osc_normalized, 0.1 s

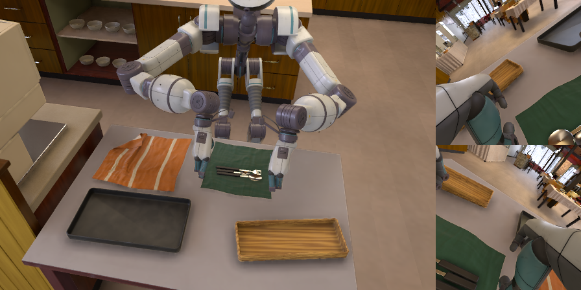R 869 -185 66, -4 2 -100, 98 -20 -4, 37, tips 22 18 143, 23 98 144, 9 55 93. L 939 67 68, -4 1 -100, -98 20 4, 20, tips 24 -30 133, 25 -87 135, 8 -54 93. Base. Camera 1760 -144 997, -74 0 -67, -1 100 2

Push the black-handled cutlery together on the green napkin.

[-0.063, 0.082, -0.010, -0.005, -0.020, 0.013, 0.25, 0.003, -0.001, 0.008, 0.000, 0.000, 0.000, 0.000, 0.000, 0.000, 0.000, 0.000, 0.000, 0.000, 0.000, 0.000, 0.67, 0.000, 0.000, 0.000, 0.000, 0.000, 0.000, 0.000, 0.000, 0.000, 0.000, 0.000, 0.000]
